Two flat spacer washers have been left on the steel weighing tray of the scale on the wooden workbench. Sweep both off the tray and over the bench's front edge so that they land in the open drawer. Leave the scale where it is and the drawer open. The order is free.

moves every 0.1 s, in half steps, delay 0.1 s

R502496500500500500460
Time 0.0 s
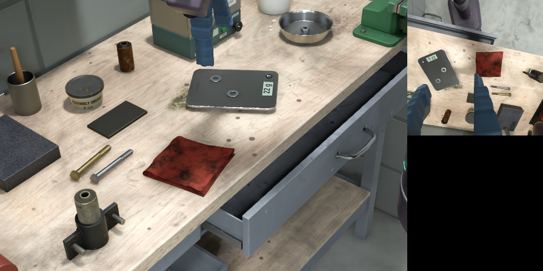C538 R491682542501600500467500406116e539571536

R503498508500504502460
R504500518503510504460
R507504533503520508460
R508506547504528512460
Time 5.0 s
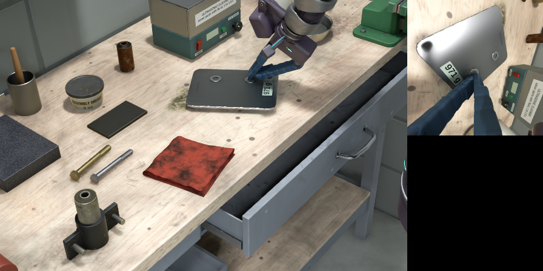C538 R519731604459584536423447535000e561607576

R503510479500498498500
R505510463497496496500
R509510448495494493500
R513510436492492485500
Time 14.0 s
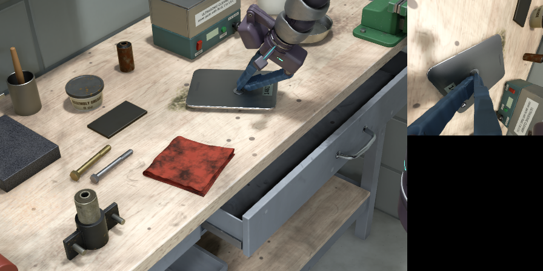C538 R515731588459586531417451528000e554603565

R567510426483502462500
R569508426485502462500
R571502426487500467500
R565496431491498477500
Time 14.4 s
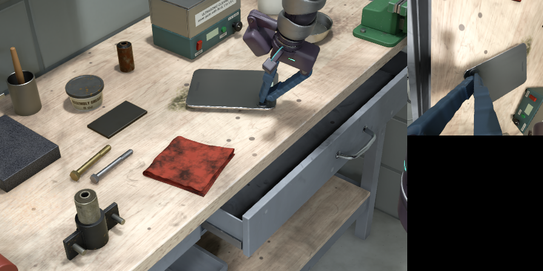C538 R528731574483596521408477532000e547596549

R545494458494498487500
R520496485
hold
hold
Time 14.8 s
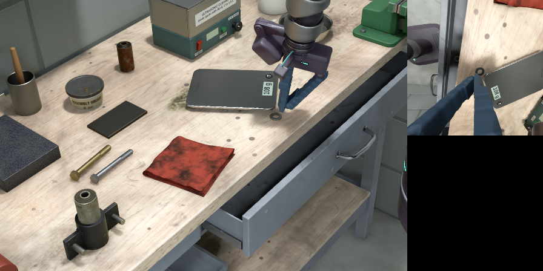C538 R536730567491598518406486532000e547595545

hold
R502496498
hold
R502496500
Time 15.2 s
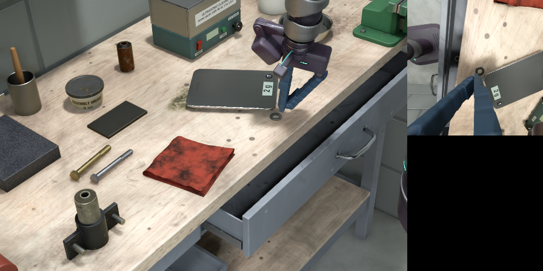C538 R536730567491598518406486532000e547594545

hold
hold
hold
R502498500500512502500
R502498502502524502500
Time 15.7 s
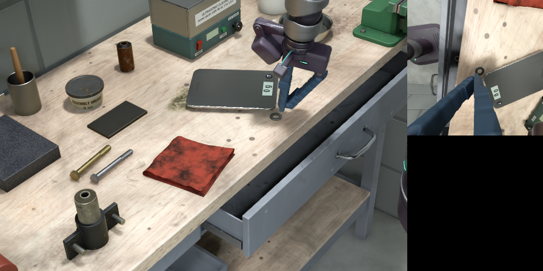C538 R536730567491598518407485535000e547594544

R500496502502532502500
R498496502502534502500
R500498502500532502500
R502500500500532502500
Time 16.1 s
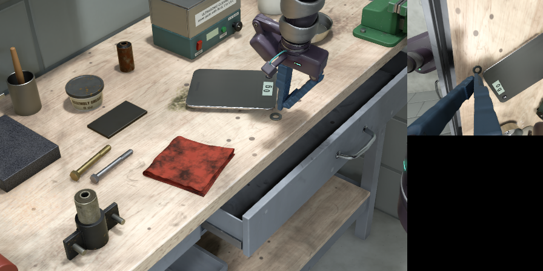C538 R535730568495598521419484556000e543595539

R500504500503532504500
R498510502505532503500
R498516502504530501500
R498518500503526504500
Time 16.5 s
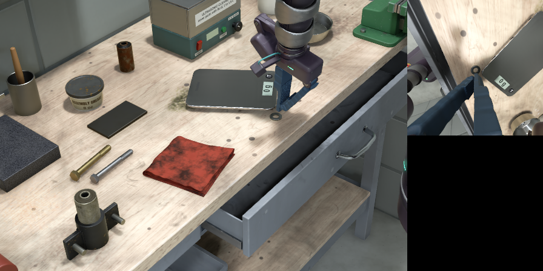C538 R535733569499597524435481574000e539599534

R500516500503516504500
R502514500500504500500
R507510495495494497500
R515512488491486493500
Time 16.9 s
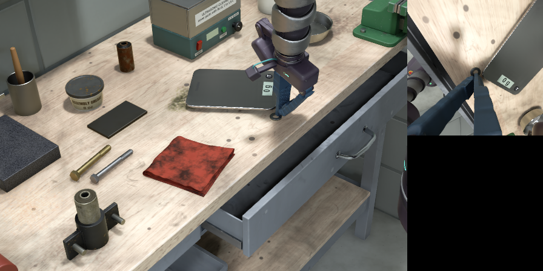C538 R535735568499597523439481577000e537601534

R531512476491482491500
R544512464491482491500
R551512457490484489500
R555512456490484487500
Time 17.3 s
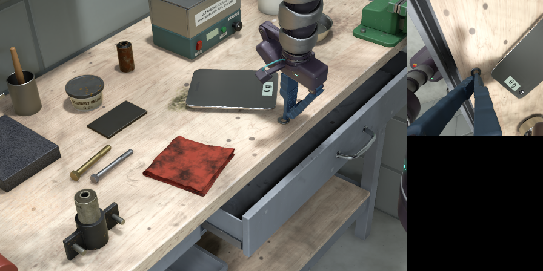C538 R541735563501598518430488570000e541599537

R549510459493482491500
R540504466495482495500
R527486476495488493500
R515458488497496492540
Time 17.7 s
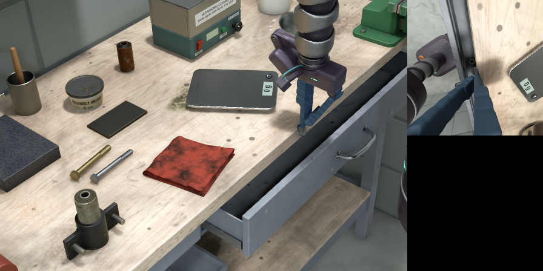C538 R549734556503599515422493562000e544598537

R507430495495498491540
R502412500493498491540
R500404500491500491540e524434454
R496408503491500491540e519444459
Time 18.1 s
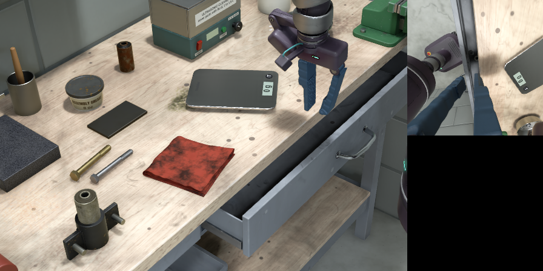C538 R549717556508599511422500562047e550584528

R498430500493500491540e513462474
R502454500495500493540e508478487
R502474500497500496532
hold
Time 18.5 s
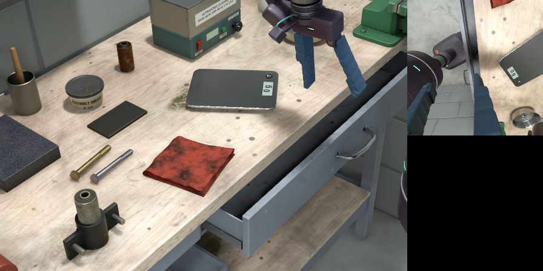C538 R549706557512599507422505562116e553577524

hold
hold
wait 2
R502498500
R502498502
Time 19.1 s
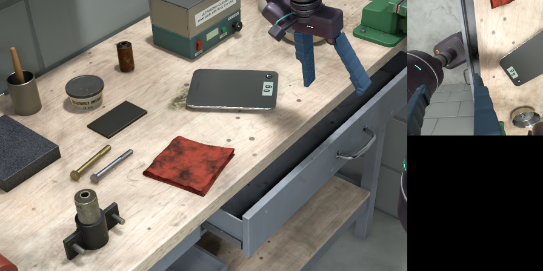C538 R549706557513599507422506562116e552578524

hold
hold
hold
hold
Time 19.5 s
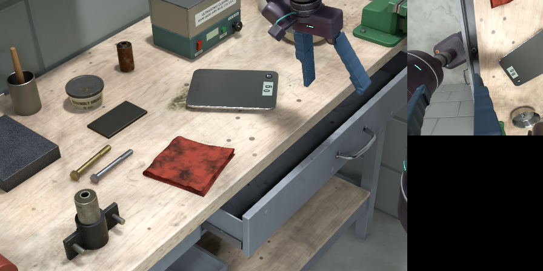C538 R549706557513599507422506562116e552578524

hold
hold
hold
hold
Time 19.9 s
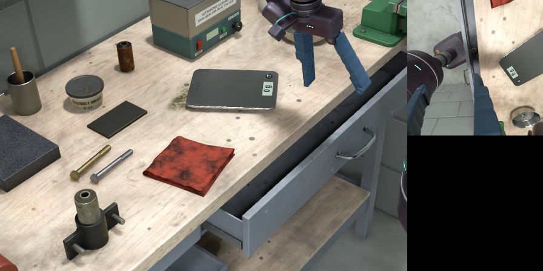C538 R549706557513599507422506562116e552578524

hold
hold
hold
hold
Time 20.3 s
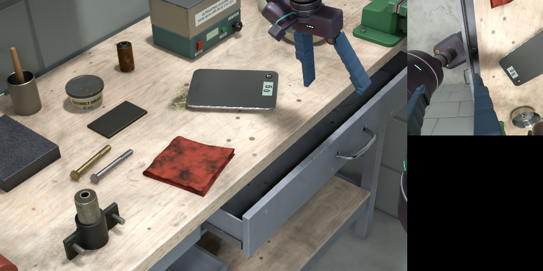C538 R549706557513599507422506562116e552578524

done
